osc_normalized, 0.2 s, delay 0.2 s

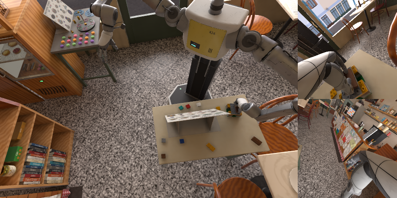R 502 -440 555, 0 0 -100, 100 0 0, 104, tips 9 -10 133, 25 112 135, 6 113 135, -11 113 131. L 143 409 80, 0 0 -100, 86 51 0, 7, tips 17 -34 121, 18 -67 122, 7 -47 80, -11 -44 71. Base. Camera 886 225 1268, -32 -34 -88, -58 81 -11

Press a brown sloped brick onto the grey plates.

[0.000, 0.000, 0.000, 0.000, 0.000, 0.000, -1.00, 0.000, 0.000, 0.000, 0.000, 0.000, 0.000, 0.000, 0.000, 0.000, 0.000, 0.000, 0.000, 0.001, 0.003, -0.010, 0.000, 0.000, 0.000, 1.00, 0.004, -0.065, -0.020, 0.012, 0.061, -0.027, 0.005, 0.002, -0.024, 0.000, 0.000, -0.010, 0.000, 0.000, 0.000]
